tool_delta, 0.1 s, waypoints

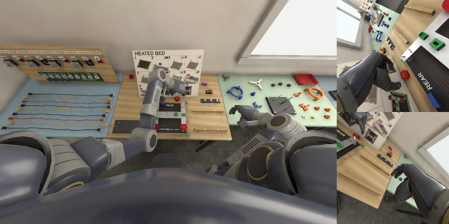R 339 531 225, 0 100 0, 0 0 100, 67, tips 15 5 124, 24 87 125, 6 88 125, -10 40 66, -21 40 59. L 63 610 441, 2 96 30, -100 0 6, 39, tips 15 -10 125, 15 -84 126, 6 -44 74, -10 -40 66, -21 -39 60. Base. Head 0 63. Camera 684, 0 89 45, 100 0 0

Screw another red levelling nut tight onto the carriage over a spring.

R500500500500500502499t500500500i500500500m500500500r500500500l500500500 L498503512500500500489t501489499i501512499m500500500r500500499l500500499 B500500500 E500500
